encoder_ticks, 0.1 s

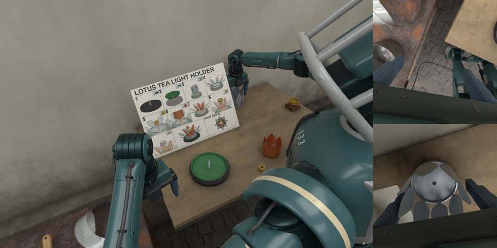R joints 88 33 -97 45 -85 83 -147, 618 -332 907, 0 1 -100, -35 -94 -1, 110. L joints 64 82 -41 126 101 -111 37, 321 352 1050, -1 0 -100, -13 -99 0, 110. Torso joints 385. Base. Camera -4 452 1571, 62 -45 -64, -66 -75 -11
3053,2418,942,2563,1083,2993,376,110,2779,2975,1577,3477,3199,782,2471,110,385,0,0,2048

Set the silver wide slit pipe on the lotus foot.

3025,2410,941,2550,1079,2964,373,110,2779,2976,1577,3477,3199,783,2471,110,385,0,0,2048
